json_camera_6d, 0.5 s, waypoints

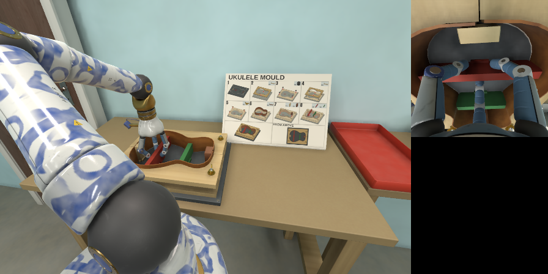R -181 59 726, 8 85 52, 69 -43 59, 37, tips 0 -32 147, 28 14 147, -14 9 149. Base. Camera 463, -4 -86 -51
{"arm": {"position": [-0.181, 0.059, 0.726], "rotation": [-0.723, -0.307, 0.619, 0.686, -0.427, 0.589], "gripper": 0.037, "thumb": [0.000, -0.032, 0.147], "index": [0.028, 0.014, 0.147], "middle": [-0.014, 0.009, 0.149]}, "base": [0.000, 0.000, 0.000]}

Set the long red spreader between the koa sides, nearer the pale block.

{"arm": {"position": [-0.183, 0.043, 0.719], "rotation": [-0.723, -0.308, 0.619, 0.686, -0.426, 0.589], "gripper": 0.048, "thumb": [0.000, -0.032, 0.147], "index": [0.028, 0.016, 0.147], "middle": [-0.028, 0.016, 0.147]}, "base": [0.000, 0.000, 0.000]}
